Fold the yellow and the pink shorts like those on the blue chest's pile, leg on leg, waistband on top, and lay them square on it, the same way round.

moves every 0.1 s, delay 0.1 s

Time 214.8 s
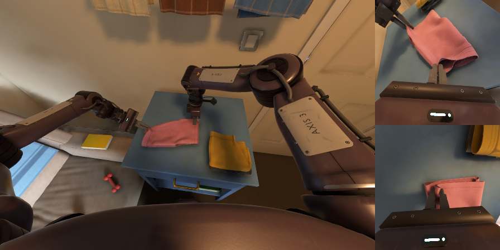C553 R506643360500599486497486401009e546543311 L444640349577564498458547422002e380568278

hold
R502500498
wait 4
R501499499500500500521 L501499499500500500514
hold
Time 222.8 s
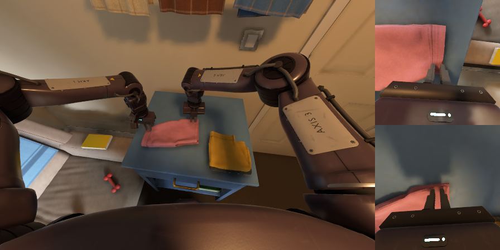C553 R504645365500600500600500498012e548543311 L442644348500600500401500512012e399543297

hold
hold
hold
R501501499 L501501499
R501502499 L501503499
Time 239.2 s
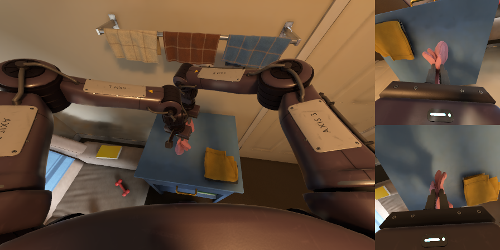C553 R498638357500600501593501463009e552544311 L489638332508598516409500541009e417542305

R519491495500511500500 L509491500500511500500e507492501
R520491495500511500500 L510492500500511500500
R521493494500512500500e517496498 L510493500500512500500
R521494495500512500500e515492497 L511493501500512500500
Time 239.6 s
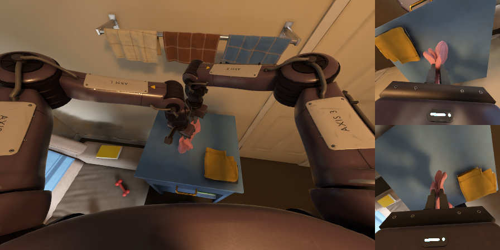C553 R508635355500600502584501445008e561542310 L493635333511598514419500559009e419539305

R521496494500512500500e515495497 L511495501501512500500
R520496494500512500500e516499497 L511496500501512500500
R521497493500512500500e516502497 L511497501500512500500
R521499493500512500500e517502496 L512499502500512500500
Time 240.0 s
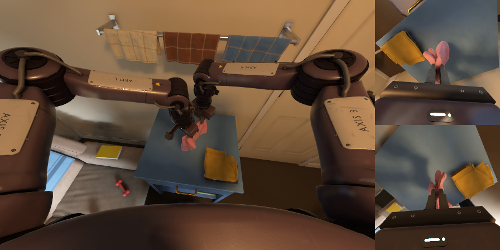C553 R516634353500600502574501432008e570540308 L498633334513598513430500571009e423538306

R521500494500512500500e515501496 L513500502500512500500
R521499494500513500500e514497495 L513499502500512500500
R520499493500513500500e511494495 L512499501500512500500
R520499492500512500500e513495494 L512499501500512500500
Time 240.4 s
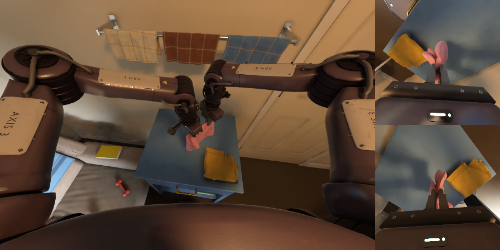C553 R526634351500600501557501418007e578538305 L504633335515598509446500584009e427537307

R520499492500512500500e514499494 L513499502500512500500
R520499493500512499500e515503494 L513499502500512500500
R519499493500512499500e514504494 L513499502500512500500
R518499492499511500500e513503494 L513499503500512499500
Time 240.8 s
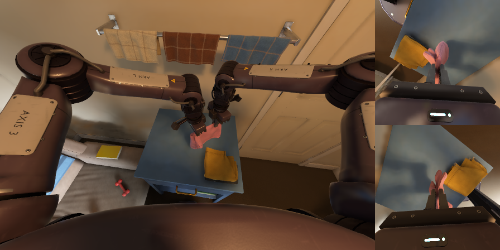C553 R535634348501600501541501409007e585538302 L510633337516598506463500593009e433537307

R518499493500511500500e514503493 L514499503501512499500
R517499493500511500500e513502493 L513499502501511500500
R517499492500511500500 L513499502500510500500
R517499492500511499500 L513498502500510500500
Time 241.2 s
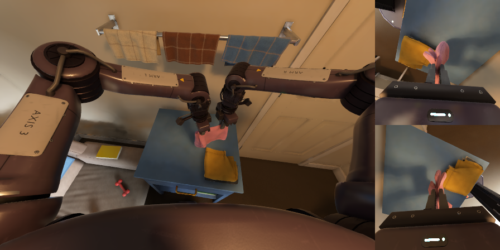C553 R542634346500600501528501404007e593539298 L516634338517598504477500597009e440537308

R516499493500511499500 L513499502500511500500
R515499493500510500500 L513499502500510500500
R514499493500509500500 L512499502500509500500
R513499493500509500500 L512499502501509500500
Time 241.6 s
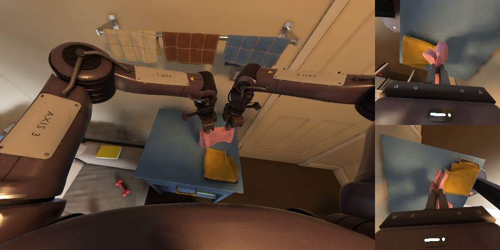C553 R549634343501600501512501401007e598540294 L522634340517598501492501600009e447537307

R513498494500509500500 L512499502501509499500
R512499494500508499500 L511498501500508499500
R511499494500508499500 L510499501500508500500
R511499494500508500500 L510499501500508500500
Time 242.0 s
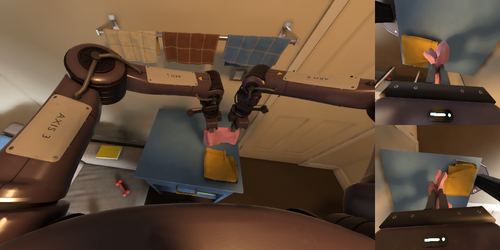C553 R554634341501600501499501400007e602541290 L528634341518598499505500600009e453537306

R510499495500507500500e506497494 L510499501500507500500
R509499495500506500500e503495496 L509499501501506500500
R508499495500506499500e502495497 L508499501501505500500
R507499496500505500500e502497497 L506498500500505500500
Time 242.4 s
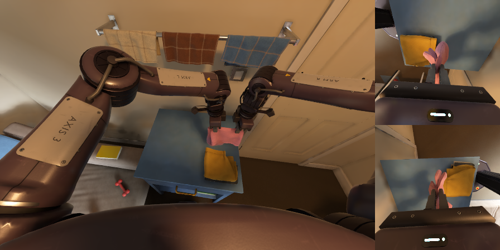C553 R559634339501600501489501401007e605540287 L532634342517598498515500599009e459538305

R503499497500503500500e500497499 L503499499
Re499499501
hold
R499499499
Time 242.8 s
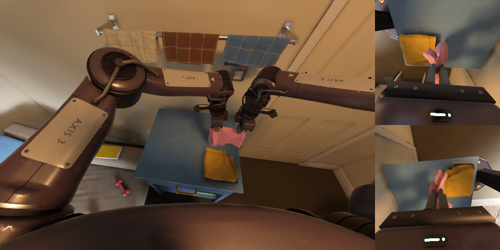C553 R560634339501600501487501401007e605539287 L533634342517598497518500598009e461538305

hold
hold
R498499498 L498499498
L496499498
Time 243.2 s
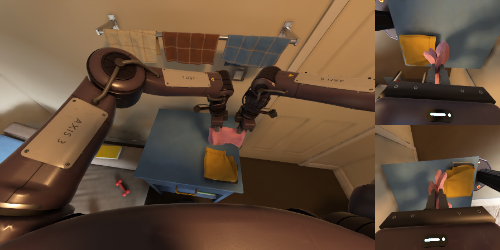C553 R560634339501600500487501401007e605539287 L533634342517598497517500598009e460538305

R498498499
R498498499
hold
hold
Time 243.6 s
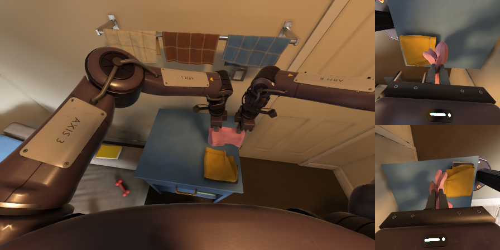C553 R560633339501600500487501401007e605539287 L533634342517598497517500598009e460538305

hold
hold
hold
hold
hold
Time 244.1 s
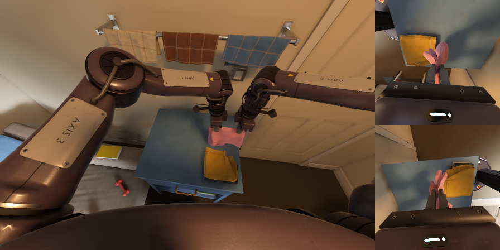C553 R560633339501600500487501401007e605539287 L533634342517598497517500598009e460538305

hold
hold
hold
hold
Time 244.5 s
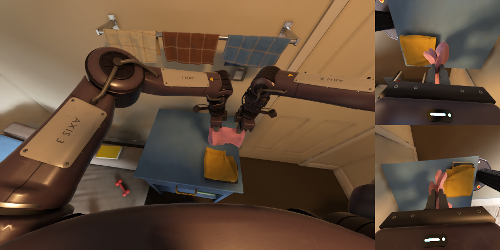C553 R560633339501600500487501401007e605539287 L533634342517598497517500598009e460538305

R499500498503500499500 L498499497504500499500
R499501497507500499500 L498500496507500499500
R498500495510500499500 L498500496509500499500
R499500495510501499500 L499500495510500499500
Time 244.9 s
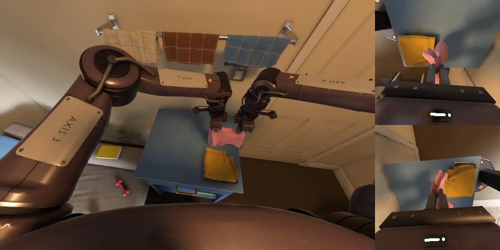C553 R559634338502600509487509401007e608539284 L533634341518598505518491598009e457537305

R499501495511500499500 L499500495511500498500
R499502495512500499500 L498502495511500498500e495495500
R498503495512500498500 L498503495512500499500
R498503495512500498500 L498503495513500499500
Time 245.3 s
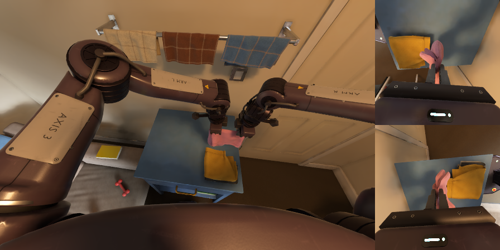C553 R559635337504596526487527404007e612542279 L532635340520595522517474595009e454534306

R498504494513500499500 L498503494513500498500
R499504494513500499500 L498504494513500498500
R499504494513500498500 L498505493513500499500
R498505493513500498500 L498505493512500499500
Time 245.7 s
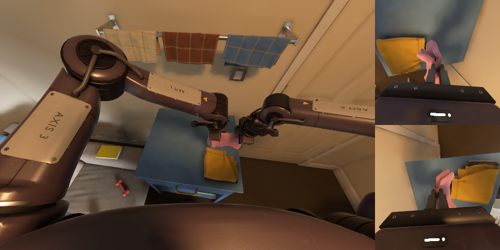C553 R559637335506591542488543410007e616545273 L532637338522590538516458589009e454534306

R498506493513500499500 L498505493512500498500e505508501
R498506494512500499500e509515485 L498506493512500498500e502515503
R498505493511500499500e509517482 L498506493512500499500e502520504
R497506493511500499500e509517480 L498506493511500499500e502522503
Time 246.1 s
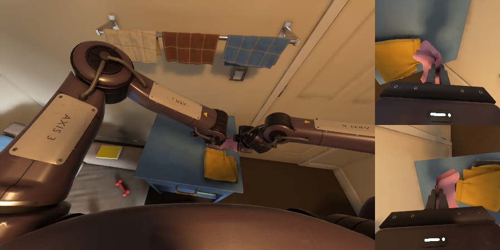C553 R558640333507581558489558420007e620552267 L532640336524581554515442580009e455540307

R497506493511499499500e508515478 L498507493510500499500e502521504
R498506494510499499500e508511481 L498507493510500499500e502521503
R495506495509499499500e502510491 L499507493509500499500e504521501
R495506495508499500500e499509502 L498507494508500499500e504518501
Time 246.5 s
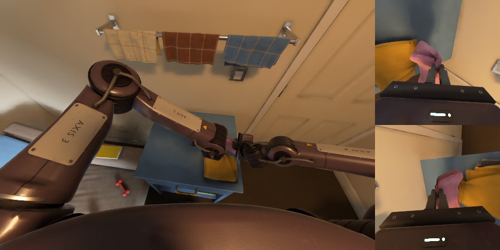C553 R558644330508572569490570429007e622557260 L531643333525571565515430570009e456549308

R498506495508500499500e495510510 L498507495507500499500e504515499
R500507495508500499500e491512521 L498508494507500499500e505517499
R500508494508500499500e487515527 L498508493507499499500e506518498
R500507495508500499500e484519527 L498508493507500499500e504518498
